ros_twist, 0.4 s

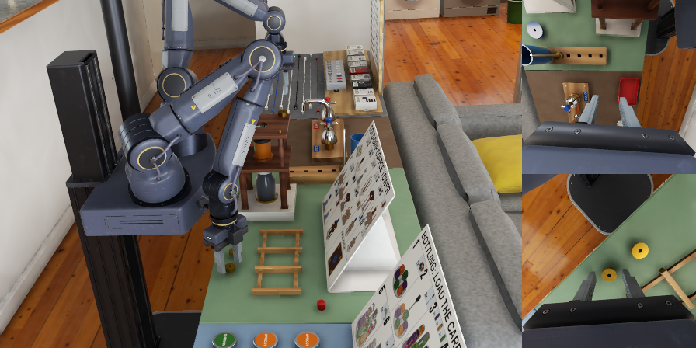R 236 -233 26, 0 0 -100, 61 79 0, 48. L 348 334 281, 0 0 -100, -100 8 0, 38. Base. Camera 474 -1479 933, -10 88 -46, 99 7 -7

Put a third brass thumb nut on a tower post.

right_twist: {linear: {x: 0.000, y: -0.001, z: -0.022}, angular: {x: 0.00, y: 0.00, z: 0.00}}
right_gripper: {position: 0.048}
left_twist: {linear: {x: 0.000, y: 0.000, z: 0.000}, angular: {x: 0.00, y: 0.00, z: 0.00}}
left_gripper: {position: 0.038}
cmd_vel: {linear: {x: 0.000, y: 0.000}, angular: {z: 0.000}}
